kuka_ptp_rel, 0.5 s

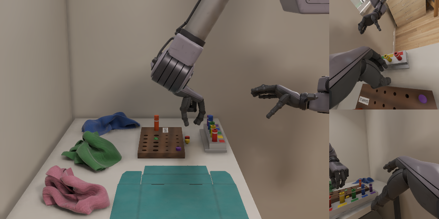R joints 16 -7 59 91 -66 -66, 489 61 132, -6 89 -44, 70 36 62, 96, tips 15 -12 123, 26 105 124, 5 106 125, -16 106 122, -40 102 103. L joints -12 31 107 61 -71 -57, 364 326 97, 0 0 -100, -48 87 0, 27, tips 15 -26 125, 22 -68 126, 5 -67 126, -11 -40 66, -27 -37 59. Torso joints 708. Base. Camera -1129 424 533, 97 0 -25, 0 -100 0

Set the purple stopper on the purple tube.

L: PTP_REL {A1 -14.81, A2 13.11, A3 1.22, A4 11.56, A5 17.78, A6 -2.13}
L: GRIP(27.2)
